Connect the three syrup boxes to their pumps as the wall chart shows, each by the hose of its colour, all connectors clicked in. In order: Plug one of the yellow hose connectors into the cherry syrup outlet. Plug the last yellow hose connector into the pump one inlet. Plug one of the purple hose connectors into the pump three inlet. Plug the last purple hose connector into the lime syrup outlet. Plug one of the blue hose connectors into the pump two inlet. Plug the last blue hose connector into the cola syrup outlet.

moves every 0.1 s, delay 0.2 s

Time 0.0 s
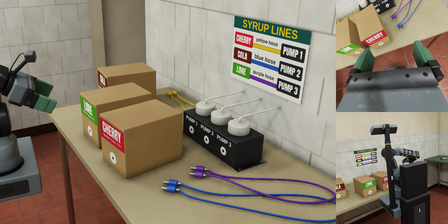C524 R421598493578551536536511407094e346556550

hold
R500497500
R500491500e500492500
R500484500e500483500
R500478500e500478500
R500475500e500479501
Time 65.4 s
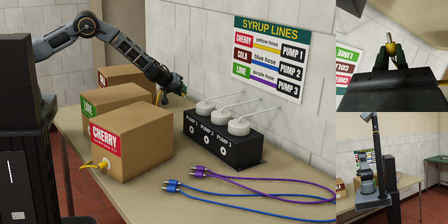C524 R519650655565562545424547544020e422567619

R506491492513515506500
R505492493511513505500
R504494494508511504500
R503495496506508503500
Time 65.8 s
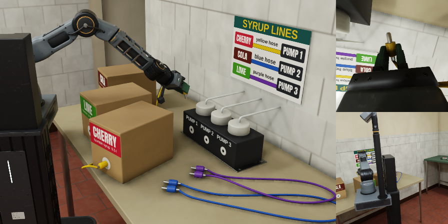C524 R522647652569559541434528570020e421566618

R502497498504505501500
hold
R500500500500500500500
hold
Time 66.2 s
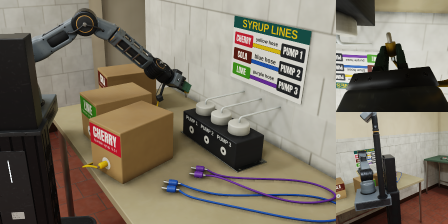C524 R523645650572558538443519580020e421565618

hold
hold
hold
R501498499503503502500
R502495497506507503500
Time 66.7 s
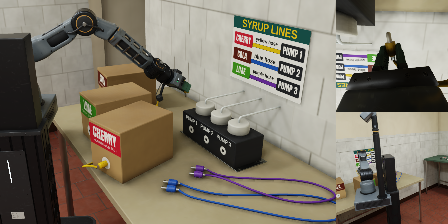C524 R523645650572558538443519580020e421565617

R504492494508511503500
R505491492510513504500
R506488490513515505500
R506486489515518506500
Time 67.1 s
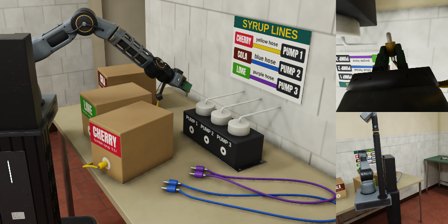C524 R524643648574557536450511586020e420564617

R506485488516519506500
R507484488516519505500
R507483488516518505500
R506483488516518505500
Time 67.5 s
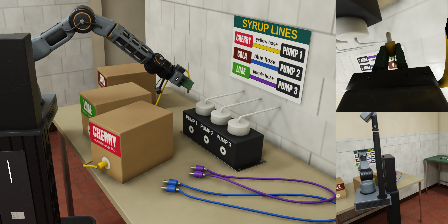C524 R527637643578556528476485596020e419561616

R506482487517519505500
R505481487517519505500
R505480485518521505500
R505478483520523505500
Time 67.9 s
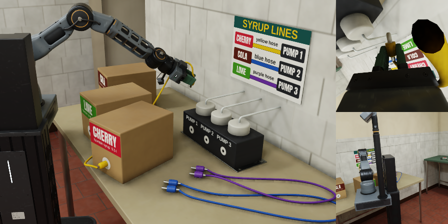C524 R530629637581555520504461592020e417558615

R504482486517520505500
R502487489513515504500
R501489490514514504500
R501489488516517504500
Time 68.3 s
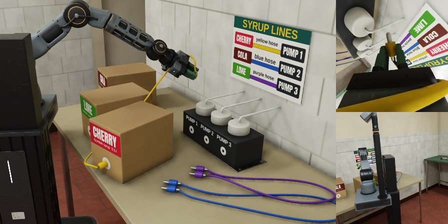C524 R531621631582556510532440573020e415556614

R500491487517518505500
R499493487517518505500
R498496487517518505500
R497499487517517505500
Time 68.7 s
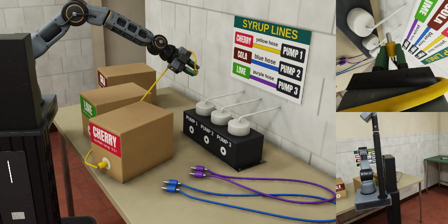C524 R531618626581559505548429551020e414554613

R496503487517517505500
R495507488517517506500
R494511488518517506500
R494514488518517506500
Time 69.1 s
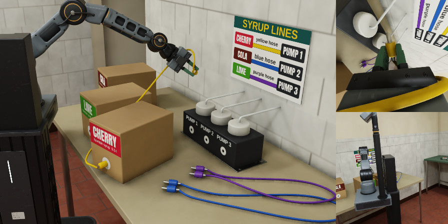C524 R529618620577563500563423513020e413553611

R494519489517518507500
R494524490517518507500
R494530489517517508500
R493535488516517508500
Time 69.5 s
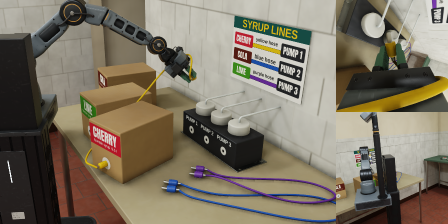C524 R527624615572570499568430477020e415555609

R491543489515518509500
R490549491515518509500
R490554491514517509500
R489555490512515509500
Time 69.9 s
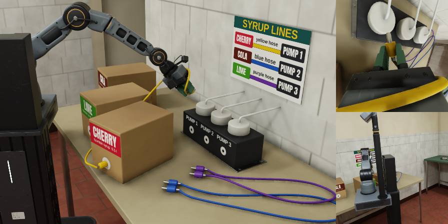C524 R523641611563578499564447444020e419561607

R488550492509513508500
R489542494506510507500
R491533496504507505500
R493524497503505504500
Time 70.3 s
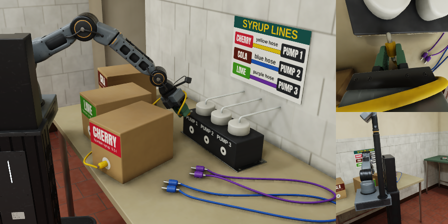C524 R518663607553585500555465424020e425570606

R495517498502504503500
R496513498502503502500
R496512499502502502500
R496511499501502502500
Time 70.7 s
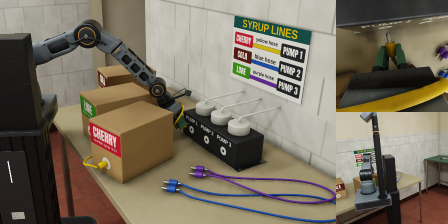C524 R516673606549587500551472419020e427575605

R498507499
hold
hold
hold
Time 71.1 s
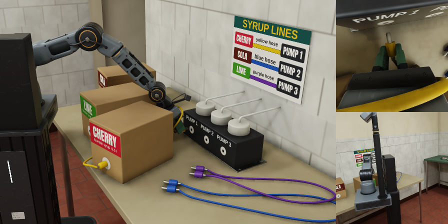C524 R515677606547588500550474417020e428577605

hold
R504505504501500500500
R509509507
R509508507
R506502504
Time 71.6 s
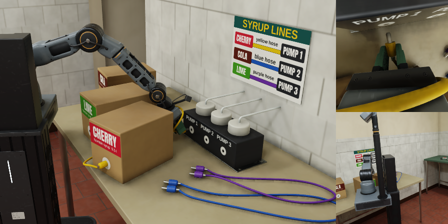C524 R516679607547588501550474417020e429580606

R504499503
R504500503
R505500503
R505499503
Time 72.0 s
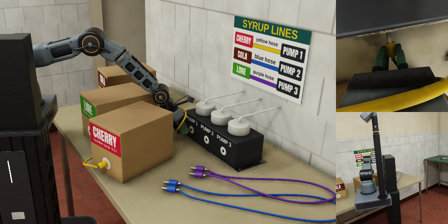C524 R518680608547588501550474417020e429582606

hold
hold
hold
R503500503502499498500
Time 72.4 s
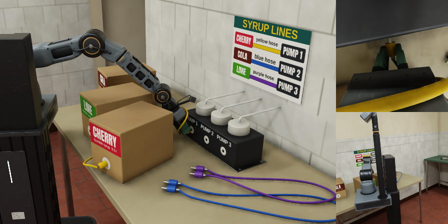C524 R520680609547588501550474417020e430583607

R507499505503499496500
R509499506
R509498506
R510498507
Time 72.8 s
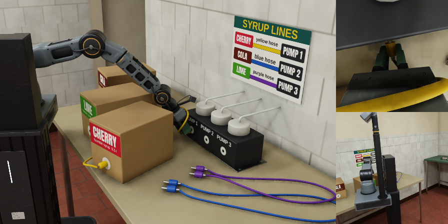C524 R522680610549587503550475417020e430584606

R511498508
R510498507
hold
R505499503
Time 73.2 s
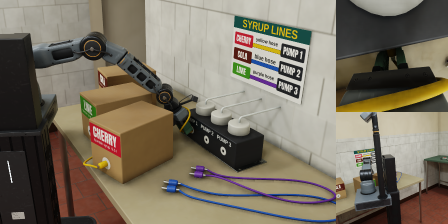C524 R523680611549587503550475417020e431586607

R502499501
R500499500
R499499500
R498499500
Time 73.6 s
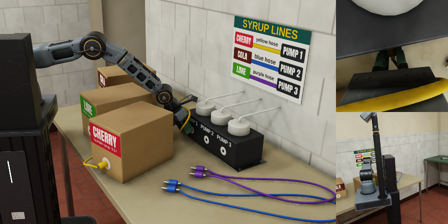C524 R523680611550587503550474417020e430585607

hold
hold
R498499500501499500515
R498499500501499500511
R498499500500500500500
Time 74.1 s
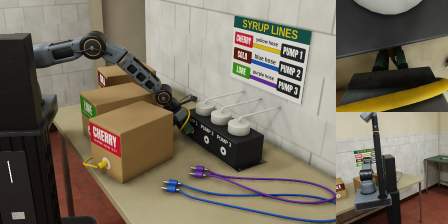C524 R523680611550586503550474417020e430585607

hold
hold
hold
R500499500
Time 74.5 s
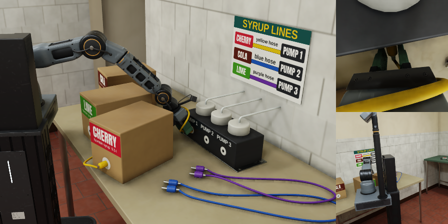C524 R522680611551586504550474417031e430584607

R498495500
R495491499
R492486499
R489481499
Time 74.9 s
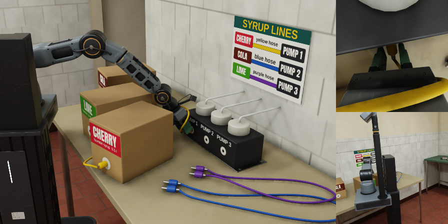C524 R522679611551586504550474417031e430583607

R487476499
R485472498
R482467497
R480458495
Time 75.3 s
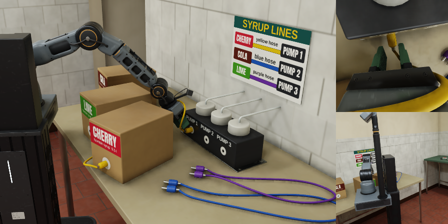C524 R517671611551586504550475417031e426572607

R481458496
R483461498
R484460498
R485460497
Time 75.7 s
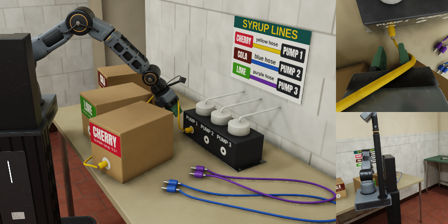C524 R510657610551586504550475417031e419560606

R491474498
hold
hold
R500501500
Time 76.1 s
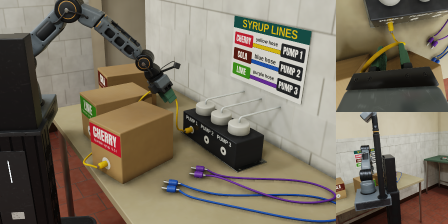C524 R504642609551586504550474417031e410550606

hold
R499500500500500501500
R497499496497500506500
R495498491493500511500
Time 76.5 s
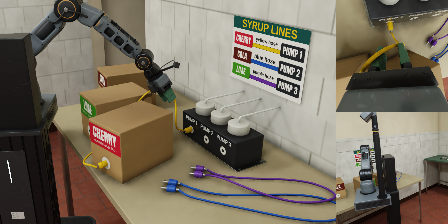C524 R504643609550586504550474417031e410550606

R495496487491500513500
R496494485491500514500
R497492484492500513500
R499490483492500512500
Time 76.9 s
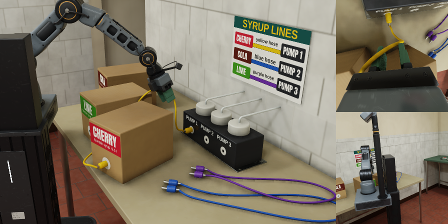C524 R502642605536593495554475420031e412552606

R502486482494500510500
R504484480496500507500
R507483479
R511483478
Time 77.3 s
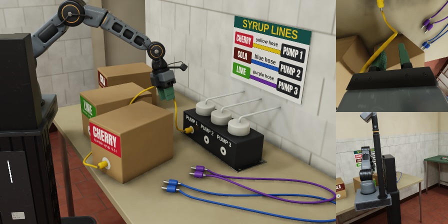C524 R502637597521597486558477422031e415554604

R513483477501500498500
R514485478502500496500
R509490486
R503497495501500498500
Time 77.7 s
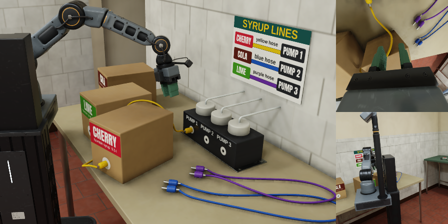C524 R506630589520597486558477422031e415556601

hold
hold
hold
hold
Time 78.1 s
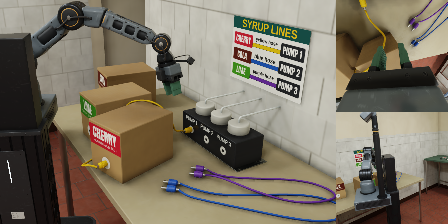C524 R508628585523596488557476422031e416556599

B497500501
B493500503
B487500505
B482500507
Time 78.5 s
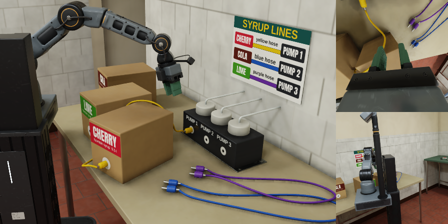C524 R508628584523596488558476422031e416556598

B476500509
B471500511
B466500513
B462499515
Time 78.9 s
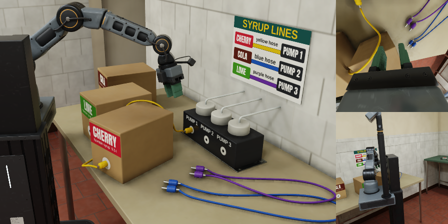C524 R509628578524596488560476423031e416556589

B457499516
B453499516
B448499517
B444499520
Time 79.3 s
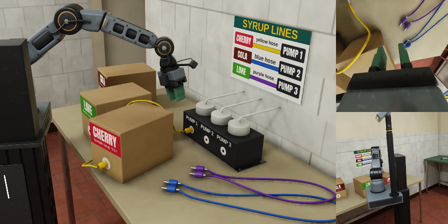C524 R512628568524596489563476426031e418556574

B441499521
R500500500 B438499522
B435498524
B432498525
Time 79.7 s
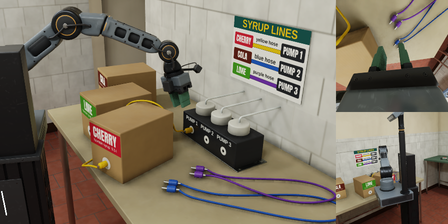C524 R516628553525596491568476430031e422556553

B430498525
B428498524
B427498526
B426498526
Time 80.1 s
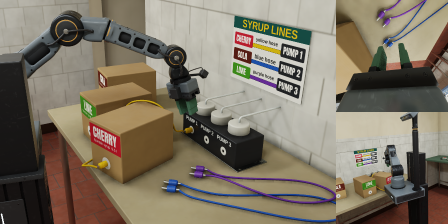C524 R522628535525596493573476436031e429556529

B425498527
B425498526
B424498526
B425498527
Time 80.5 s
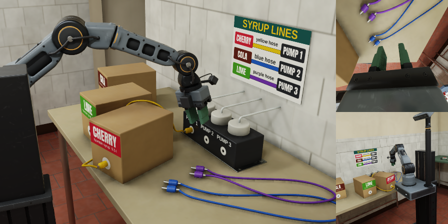C524 R530628517526596495578476442031e438556503

B426498527
B427498526
B429498525
B431498524
